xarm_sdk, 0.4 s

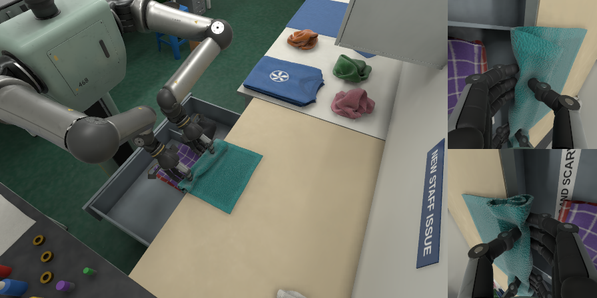R 460 -52 786, 64 3 -77, -77 1 -64, 7, tips 0 -10 141, 23 13 145, 0 14 145, -23 13 145. L 466 93 789, 64 -2 -77, 77 1 64, 15, tips 0 18 143, 23 -14 145, 0 -15 145, -23 -15 145. Base. Camera 833 -357 1592, -32 49 -81, 87 49 -4
right.set_servo_cartesian([460.3, -51.8, 785.7, -140.3, 1.7, -89.6])
right.set_gripper_position(46)
right.move_thumb(0.0, -10.4, 140.9)
right.move_index(23.0, 13.4, 144.9)
right.move_middle(0.0, 14.0, 145.1)
right.move_ring(-23.0, 13.1, 144.8)
left.set_servo_cartesian([466.2, 92.7, 789.4, 140.5, 1.2, 89.9])
left.set_gripper_position(103)
left.move_thumb(0.0, 17.7, 143.2)
left.move_index(23.0, -13.8, 144.7)
left.move_middle(0.0, -15.3, 145.1)
left.move_ring(-23.0, -14.9, 144.8)
base.move(0.0, 0.0, 0.0)

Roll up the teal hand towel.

right.set_servo_cartesian([460.8, -51.8, 785.4, -140.4, 1.7, -89.6])
right.set_gripper_position(0)
right.move_thumb(0.0, -4.5, 140.5)
right.move_index(23.0, 7.6, 144.4)
right.move_middle(0.0, 7.7, 144.7)
right.move_ring(-23.0, 8.0, 144.5)
left.set_servo_cartesian([464.9, 93.0, 785.9, 141.1, 1.1, 89.9])
left.set_gripper_position(0)
left.move_thumb(0.0, 6.3, 140.5)
left.move_index(23.0, -10.8, 144.8)
left.move_middle(0.0, -10.8, 144.4)
left.move_ring(-23.0, -11.8, 145.0)
